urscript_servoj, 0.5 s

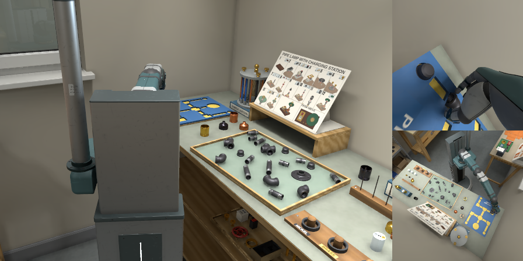R joints 5 80 29 30 -31, 872 -75 32, 11 -32 -94, 94 33 0, 25, tips 15 19 124, 15 74 126, 7 44 74. Torso joints 664. Base. Camera -1052 -62 743, 91 -10 -41, -10 -99 3
servoj([0.0873, 1.3908, 0.5057, 0.5240, -0.5418])
rq_move(188)
set_thumb([0.015, 0.019, 0.124])
set_index([0.015, 0.074, 0.126])
set_middle([0.007, 0.044, 0.074])
set_torso([0.664])
set_base([0.000, 0.000, 0.0000])

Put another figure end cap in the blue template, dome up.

servoj([0.1079, 1.1630, 0.8026, 0.4535, -0.5186])
rq_move(189)
set_base([0.000, 0.000, 0.0001])
